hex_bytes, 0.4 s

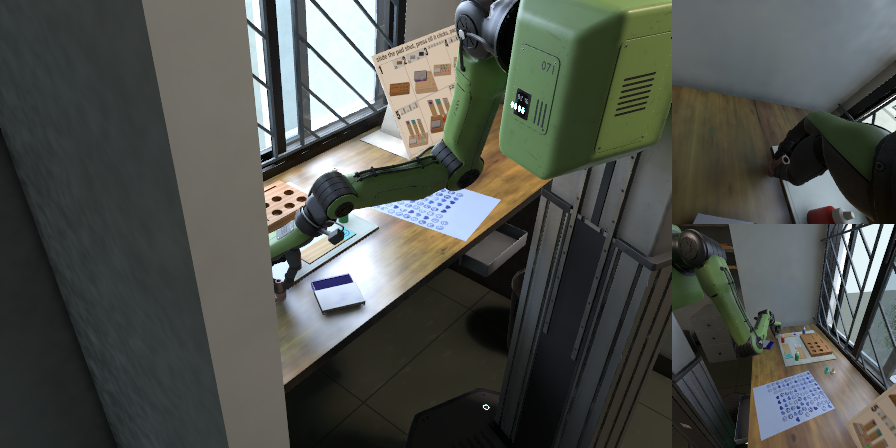R -124 763 909, -4 100 1, -100 -4 -8, 5, tips 15 37 125, 23 58 126, 6 55 125, -10 43 56. Base. Camera 1552, -1 57 82, 100 2 0

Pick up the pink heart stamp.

8847878197FA7FF781FFF800800800800800800800800800800800800800800800
